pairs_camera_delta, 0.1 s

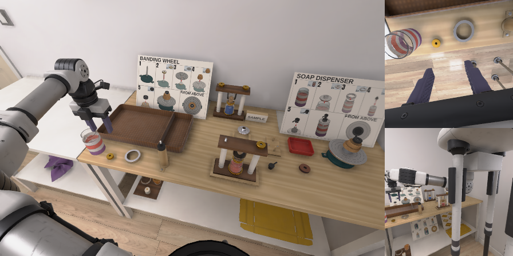R -332 2 655, 1 73 69, 99 9 -11, 54. Base. Head 13 44. Camera 660, 0 -72 -69

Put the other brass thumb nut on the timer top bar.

position x=-22 y=+37 z=+37 rotation rx=-0.3 ry=-15.8 rz=-14.5 | base forward=+0 left=+0 turn_left=+0.0 | head pan=-0.1 tilt=+0.0
